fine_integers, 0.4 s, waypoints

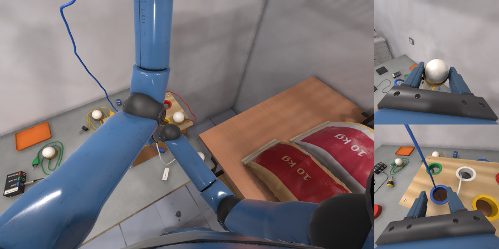R 571 135 1045, 53 60 -60, 75 -66 0, 49. L 644 156 1594, 53 77 -34, 83 -56 1, 61. Base. Head -8 55. Camera 103 -10 1733, 57 -8 -82, -14 -99 0
57090,13500,104516,-23010,-10380,-11441,4888,64351,15602,159440,-19555,-10396,-13704,6113,0,0,0,-1386,9592

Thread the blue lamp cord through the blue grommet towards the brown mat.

56419,12068,111861,-22830,-10333,-11734,5959,64255,15560,159558,-19529,-10379,-13730,5117,2,5,-2,-1387,9579
